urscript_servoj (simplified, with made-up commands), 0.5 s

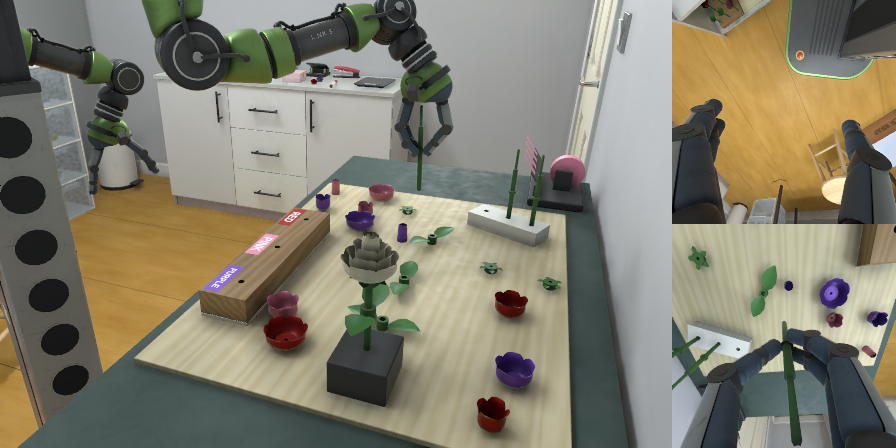R joints 17 3 101 -27 -73 -136, 500 -397 1020, 1 0 -100, -50 87 -1, 4, tips 0 -11 145, 12 10 146, -12 10 146. L joints -1 -39 108 0 -100 1, 141 220 868, 15 0 -99, -99 0 -15, 126, tips 0 75 145, 12 -74 147, -12 -74 147. Torso joints 831. Base. Camera -239 -1040 1308, 58 70 -42, 77 -64 0
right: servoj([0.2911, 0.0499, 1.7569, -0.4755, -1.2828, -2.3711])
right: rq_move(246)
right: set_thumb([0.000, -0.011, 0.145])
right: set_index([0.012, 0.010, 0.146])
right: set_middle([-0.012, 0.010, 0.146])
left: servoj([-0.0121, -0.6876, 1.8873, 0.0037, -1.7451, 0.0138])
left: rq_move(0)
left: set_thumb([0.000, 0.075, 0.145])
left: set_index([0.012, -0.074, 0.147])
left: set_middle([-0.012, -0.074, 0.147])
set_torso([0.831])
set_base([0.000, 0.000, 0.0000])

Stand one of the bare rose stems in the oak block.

right: servoj([0.1539, -0.2865, 2.0935, -0.6209, -1.4746, -2.0612])
right: rq_move(255)
right: set_thumb([0.000, -0.005, 0.142])
right: set_index([0.012, 0.006, 0.145])
right: set_middle([-0.012, 0.006, 0.144])
set_base([0.000, 0.000, 0.0003])
